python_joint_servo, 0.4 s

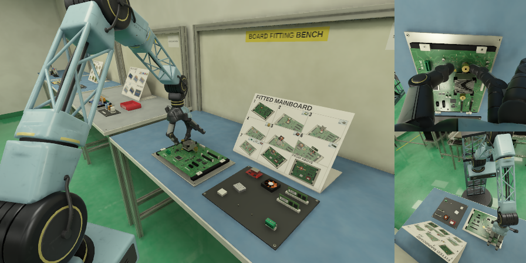R joints -7 37 -7 94 6 49 30, 773 19 58, 0 0 -100, 84 -54 0, 31, tips 0 -25 176, 30 125 157, 0 29 180, -30 123 158. Torso joints 447. Base. Camera -105 -378 527, 86 30 -41, 31 -95 -5
arm.servo_j([-0.115, 0.649, -0.124, 1.637, 0.098, 0.859, 0.517])
arm.gripper.move(0.031)
arm.move_thumb(0.000, -0.025, 0.176)
arm.move_index(0.030, 0.125, 0.157)
arm.move_middle(0.000, 0.029, 0.180)
arm.move_ring(-0.030, 0.123, 0.158)
torso.move(0.447)
base.move(0.000, 0.000, 0.000)

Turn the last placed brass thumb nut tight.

arm.servo_j([-0.087, 0.688, -0.125, 1.564, 0.101, 0.897, 0.494])
arm.gripper.move(0.012)
arm.move_index(0.030, 0.124, 0.157)
arm.move_middle(0.000, 0.020, 0.177)
arm.move_ring(-0.030, 0.125, 0.156)
